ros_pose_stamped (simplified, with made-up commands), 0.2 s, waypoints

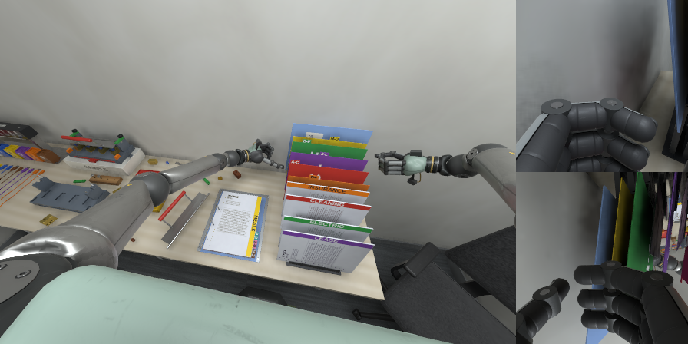R 700 -388 276, 37 81 -45, -91 42 0, 11, tips 0 -42 145, 23 -13 127, 0 -13 126, -23 -13 127. L 772 40 198, 56 -80 -21, -82 -53 -21, 55, tips 0 95 133, 23 22 98, 0 22 98, -23 22 98. Base. Head 10 50. Camera 133 12 798, 63 11 -77, 17 -98 0
right_pose: {position: {x: 0.7004, y: -0.3879, z: 0.2756}, orientation: {x: -0.459, y: 0.718, z: 0.284, w: 0.440}}
right_gripper: {position: 0.0112}
right_thumb: {thumb_x: 0.0000, thumb_y: -0.0419, thumb_z: 0.1451}
right_index: {index_x: 0.0230, index_y: -0.0127, index_z: 0.1267}
right_middle: {middle_x: 0.0000, middle_y: -0.0130, middle_z: 0.1265}
right_ring: {ring_x: -0.0230, ring_y: -0.0132, ring_z: 0.1266}
left_pose: {position: {x: 0.7724, y: 0.0399, z: 0.1984}, orientation: {x: 0.647, y: -0.429, z: 0.587, w: 0.229}}
left_gripper: {position: 0.0553}
left_thumb: {thumb_x: 0.0000, thumb_y: 0.0947, thumb_z: 0.1329}
left_index: {index_x: 0.0230, index_y: 0.0216, index_z: 0.0976}
left_middle: {middle_x: 0.0000, middle_y: 0.0217, middle_z: 0.0978}
left_ring: {ring_x: -0.0230, ring_y: 0.0217, ring_z: 0.0978}
base: {forward: 0.0000, left: 0.0000, turn_left: 0.000}
head: {pan: 0.176, tilt: 0.872}

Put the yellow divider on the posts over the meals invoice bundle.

right_pose: {position: {x: 0.7013, y: -0.3871, z: 0.2754}, orientation: {x: -0.455, y: 0.719, z: 0.287, w: 0.439}}
right_gripper: {position: 0.0120}
right_thumb: {thumb_x: 0.0000, thumb_y: -0.0423, thumb_z: 0.1452}
right_index: {index_x: 0.0230, index_y: -0.0130, index_z: 0.1269}
right_middle: {middle_x: 0.0000, middle_y: -0.0130, middle_z: 0.1271}
right_ring: {ring_x: -0.0230, ring_y: -0.0127, ring_z: 0.1272}
left_pose: {position: {x: 0.7719, y: 0.0401, z: 0.1979}, orientation: {x: 0.651, y: -0.430, z: 0.582, w: 0.230}}
left_gripper: {position: 0.0559}
left_thumb: {thumb_x: 0.0000, thumb_y: 0.0946, thumb_z: 0.1329}
left_index: {index_x: 0.0230, index_y: 0.0216, index_z: 0.0981}
left_middle: {middle_x: 0.0000, middle_y: 0.0217, middle_z: 0.0983}
left_ring: {ring_x: -0.0230, ring_y: 0.0217, ring_z: 0.0983}
base: {forward: -0.0004, left: 0.0000, turn_left: 0.000}
head: {pan: 0.172, tilt: 0.868}
